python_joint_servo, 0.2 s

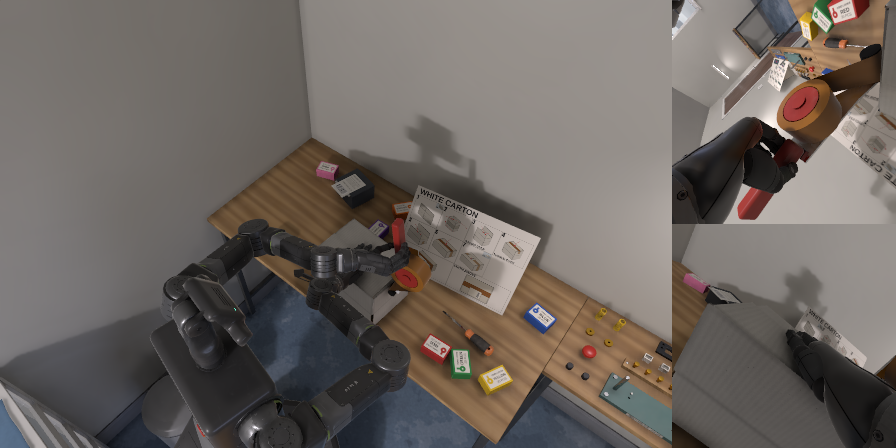R joints 78 2 -100 93 13 -75 93, 504 146 939, 41 11 -91, 87 23 42, 28, tips 51 105 75, 27 143 97, 4 153 102, -18 145 97, -40 123 85. L joints 68 26 -61 115 12 -59 -42, 567 10 1178, 99 13 0, -13 97 20, 15, tips 20 -35 123, 21 -68 127, 4 -62 124, -12 -57 121, -27 -59 108. Torso joints 325. Base. Camera -23 -523 2273, 36 51 -78, 79 -61 -3
right.servo_j([1.361, 0.030, -1.749, 1.619, 0.219, -1.312, 1.630])
right.gripper.move(0.028)
right.move_thumb(0.051, 0.105, 0.075)
right.move_index(0.027, 0.143, 0.097)
right.move_middle(0.004, 0.153, 0.102)
right.move_ring(-0.018, 0.145, 0.097)
right.move_little(-0.040, 0.123, 0.085)
left.servo_j([1.184, 0.462, -1.072, 2.010, 0.212, -1.035, -0.739])
left.gripper.move(0.015)
left.move_thumb(0.020, -0.035, 0.123)
left.move_index(0.021, -0.068, 0.127)
left.move_middle(0.004, -0.062, 0.124)
left.move_ring(-0.012, -0.057, 0.121)
left.move_little(-0.027, -0.059, 0.108)
torso.move(0.325)
base.move(0.000, 0.000, 0.000)

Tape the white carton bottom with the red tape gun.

right.servo_j([1.358, 0.028, -1.746, 1.604, 0.251, -1.305, 1.616])
right.gripper.move(0.025)
right.move_thumb(0.050, 0.105, 0.075)
right.move_index(0.027, 0.140, 0.100)
right.move_middle(0.004, 0.150, 0.106)
right.move_ring(-0.018, 0.143, 0.099)
left.servo_j([1.005, 0.464, -0.943, 2.035, 0.011, -0.883, -0.538])
left.gripper.move(0.001)
left.move_thumb(0.007, -0.057, 0.113)
left.move_index(0.020, -0.042, 0.118)
left.move_middle(0.005, -0.056, 0.121)
left.move_ring(-0.012, -0.056, 0.121)
left.move_little(-0.027, -0.058, 0.108)
